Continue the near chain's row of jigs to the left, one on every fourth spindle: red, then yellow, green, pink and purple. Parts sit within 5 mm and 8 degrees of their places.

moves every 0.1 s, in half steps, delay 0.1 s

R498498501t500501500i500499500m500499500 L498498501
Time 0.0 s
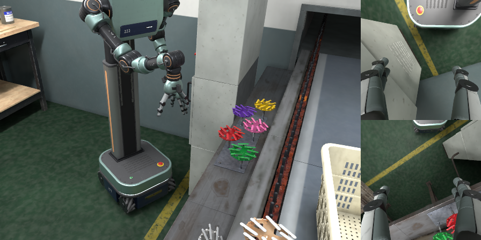C531 R494685573500600500579500561126t500425646i512574647m488574647e442651627 L503777740512599497442510581126t500575646i512426647m488426647e463660784

R497498499501502497500t500509500i500491500m500491500
R493500495502504495500t500512500i500488500m500488500
R486502487503510489500t500511499i500489499m500489499
R481504481506516481500t500508499i500490499m500490499
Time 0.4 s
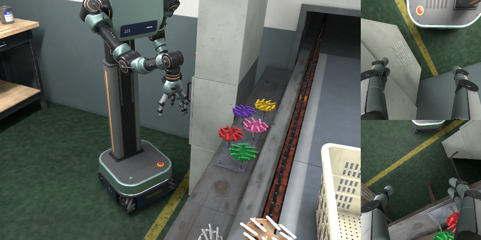C531 R493685572504600501581496558108t500437646i512562647m488562647e440652626 L503777740512599497442510581126t500575646i512426647m488426647e463660784

R477504473508522476500t500506500i500489500m500489500
R475502473509524473500t500506500i500488500m500488500
R475502473508524471500t500506500i500488500m500488500
R474502475507524470500t500507500i500488500m500488500
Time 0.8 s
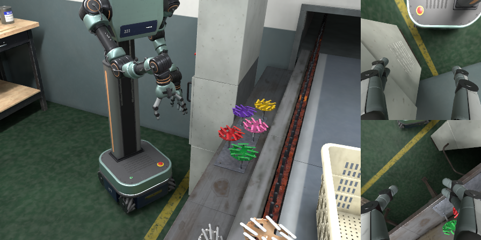C531 R489686566522597505587478544086t500445646i512548647m488548647e430657621 L503777740512599497442510581126t500575646i512426647m488426647e463660784

R476500479510524470500t500508500i500488500m500488500
R477498481510526470500t500509500i500488500m500488500
R477498482510526470500t500509500i500488500m500488500
R480500488510526470500t500509500i500488500m500488500
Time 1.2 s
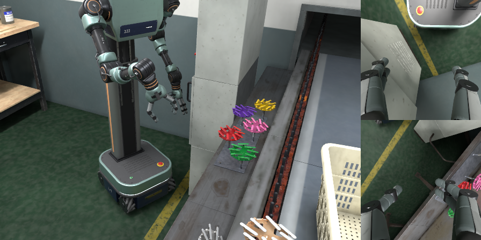C531 R485686562543590505587458526062t500455646i512534647m488534647e416662618 L503777740512599497442510581126t500575646i512426647m488426647e463660784

R482500491510526472500t500509500i500488500m500488500
R485500492512524471500t500512500i500489500m500489500
R487500496512524471500t500512500i500495500m500495500
R487500497512526471500t500512500i500496500m500496500
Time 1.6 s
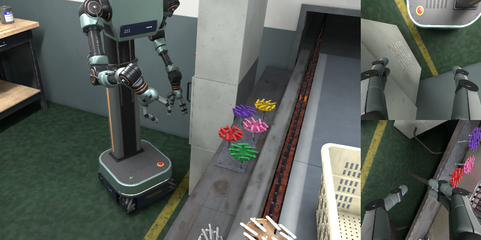C531 R483686560558581503581442509039t500466646i512522647m488522647e407665619 L503777740512599497442510581126t500575646i512426647m488426647e463660784

R488500499512526471500t500512500
R491498500512526471500t500508498i500491498m500491498
R492498502513526473500t500503500i500499500m500499500
R492500502513524473500t500508497i500494498m500494498
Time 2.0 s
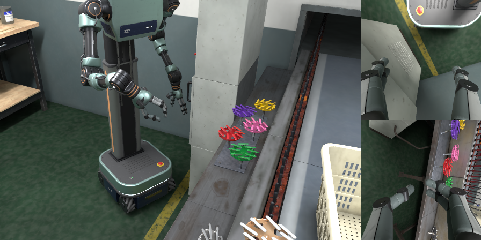C531 R481686559575566497565426487020t500479645i512516646m488516646e392669622 L503777740512599497442510581126t500575646i512426647m488426647e463660784

R491500500513524473500t500501501i500503501m500503501
R491500500513526473500
R492500502513526473500
R490500503512526471500
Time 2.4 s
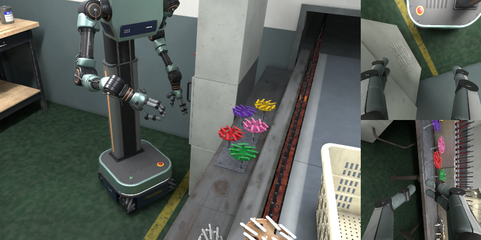C531 R480686559585552488546417469021t500480646i512518647m488518647e383672628 L503777739512599497442510581126t500575646i512426647m488426647e463660784

R489498501513526473500
R487498500513526473500
R484498499513526473500
R482498500511526474500
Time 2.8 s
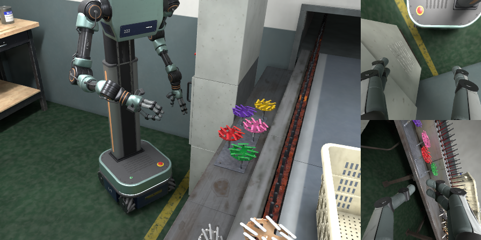C531 R477685558590537476523414454022t500480646i512519647m488519647e376673634 L503777740512599497442510581126t500575646i512426647m488426647e463660784

R481496498511528474500
R479496499510528472500
R477496498510528472500
R473496500511528474500
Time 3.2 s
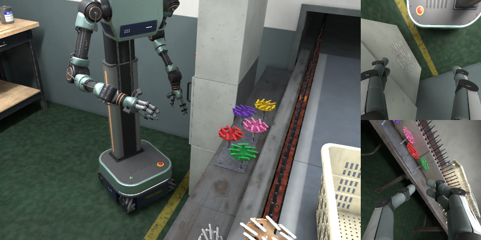C531 R473684557589522461497416445022t500480646i512519647m488519647e371675642 L503777740512599497442510581126t500575646i512426647m488426647e463660784

R470494499511528474500
R467492501509528473500
R464492500509528473500
R462492501509528473500
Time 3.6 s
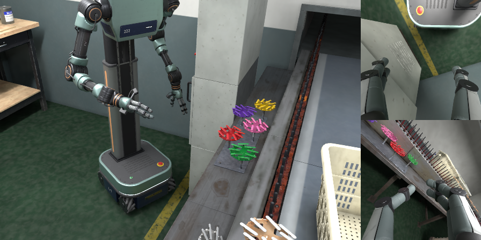C531 R466683557583510445471423443022t500480646i512519647m488519647e367675649 L503777740512599497442510581126t500575646i512426647m488426647e463660784

R461492502509530473500
R461492502510528475500
R459488503510528475500
R455488505510530475500
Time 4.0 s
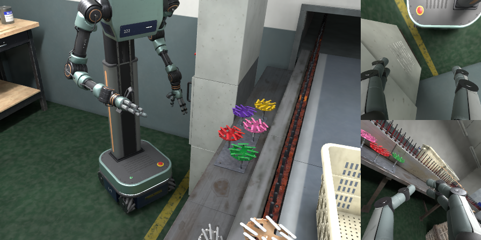C531 R458681556571500430447435446022t500480646i512519647m488519647e364676657 L503777740512599497442510581126t500575646i512426647m488426647e463660784

R454488506509530473500 L500500500
R452488507509530473500
R453486509509528473500
R449488510510530475500
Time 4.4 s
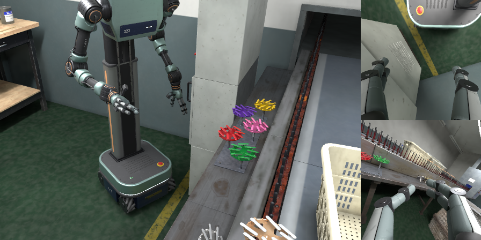C531 R447679558554494416425450455022t500480646i512519647m488519647e364675666 L503777740512599497442510581126t500575646i512426647m488426647e463660784

R451486509510528475500
R452488511510528475500
R451488514511528474500
R451488514511528474500
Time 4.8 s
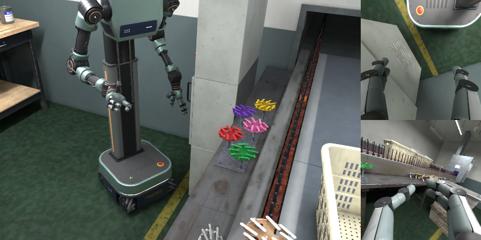C531 R437677560535492407410468469022t500480646i512519647m488519647e364675674 L503777740512599497442510581126t500575646i512426647m488426647e463660784

R454488515511528474500
R456488516513526473500
R461488516513524473500
R464488514511522474500
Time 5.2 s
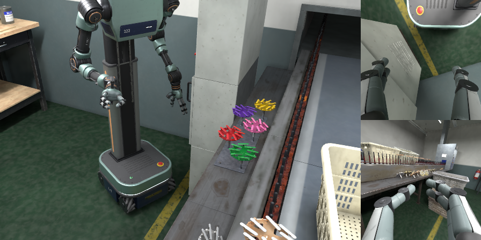C531 R427674563517496401402488484022t500480646i512519647m488519647e366674681 L503777740512599497442510581126t500575646i512426647m488426647e463660784

R472492512510516479500
R482494509506510486500
R491496505503506492500
hold
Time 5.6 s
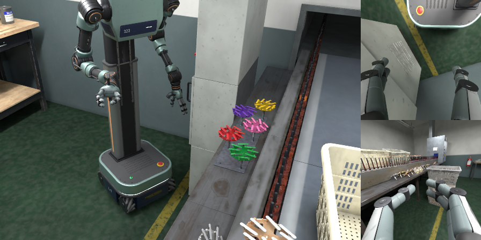C531 R423673565508500400400500492022t500480646i512519647m488519647e368674684 L503777740512599497442510581126t500575646i512426647m488426647e463660784

hold
hold
B500500501
B501498506
B502494515
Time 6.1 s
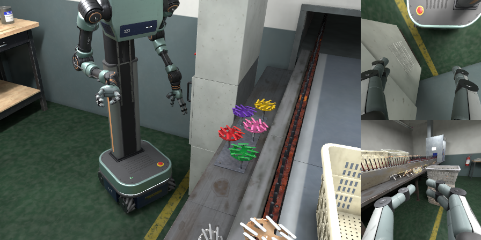C531 R423673564508500400400500492022t500480646i512519647m488519647e368674684 L503777740512599497442510581126t500575646i512426647m488426647e463660784

B504490527
B506486537
B508482548
B509479556
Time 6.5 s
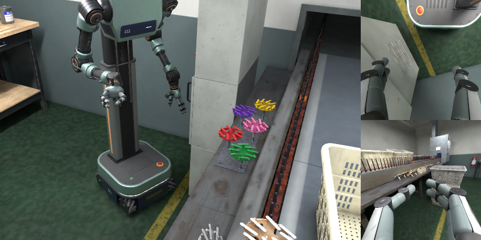C531 R433673561516500401401500484022t500480646i512519647m488519647e368674673 L498777742512599497435510576126t500575646i512426647m488426647e453660782

B511476565
B512474571
B513473576
B514471581
